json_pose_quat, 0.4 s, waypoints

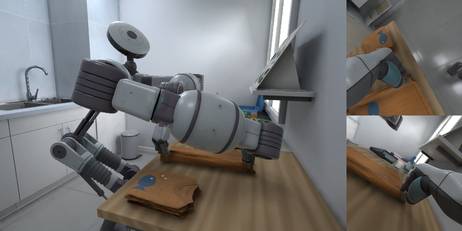R 708 -470 51, 14 42 -90, 26 86 44, 0, tips 20 46 153, 30 63 155, 6 61 153. L 391 -374 51, 11 39 -91, 26 88 41, 0, tips 20 -47 153, 29 -64 154, 3 -60 154. Base. Camera 430 -1160 358, 0 98 -19, 100 1 1
{"right": {"position": [0.708, -0.470, 0.051], "rotation": [0.040, 0.142, 0.963, 0.225], "gripper": 0.000, "thumb": [0.020, 0.046, 0.153], "index": [0.030, 0.063, 0.155], "middle": [0.006, 0.061, 0.153]}, "left": {"position": [0.391, -0.374, 0.051], "rotation": [0.026, 0.140, 0.968, 0.207], "gripper": 0.000, "thumb": [0.020, -0.047, 0.153], "index": [0.029, -0.064, 0.154], "middle": [0.003, -0.060, 0.154]}, "base": [0.000, 0.000, 0.000]}

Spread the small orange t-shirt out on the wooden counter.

{"right": {"position": [0.704, -0.484, 0.038], "rotation": [0.041, 0.142, 0.963, 0.224], "thumb": [0.026, 0.079, 0.138], "index": [0.028, 0.038, 0.143], "middle": [0.007, 0.052, 0.148]}, "left": {"position": [0.386, -0.388, 0.038], "rotation": [0.027, 0.141, 0.968, 0.204], "gripper": 0.001, "thumb": [0.026, -0.082, 0.138], "index": [0.029, -0.043, 0.144], "middle": [0.006, -0.050, 0.149]}}
